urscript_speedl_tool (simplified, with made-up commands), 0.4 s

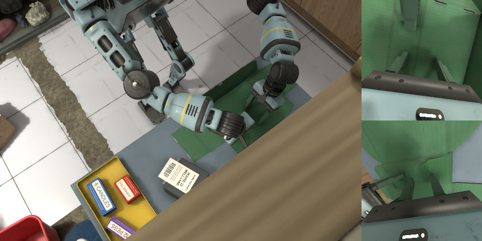R 167 1102 446, 32 91 25, -72 41 -55, 40. L 215 1116 526, -35 90 -25, -58 0 81, 69. Base. Camera 1914, -5 91 41, 100 6 0

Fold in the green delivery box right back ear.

right: speedl(in_tool([-0.006, 0.058, -0.135, -0.48, 0.01, 0.00]), a=5)
right: rq_move(176)
left: speedl(in_tool([0.000, 0.000, 0.000, 0.00, 0.00, 0.00]), a=5)
left: rq_move(93)
set_base([0.000, 0.000, 0.000])
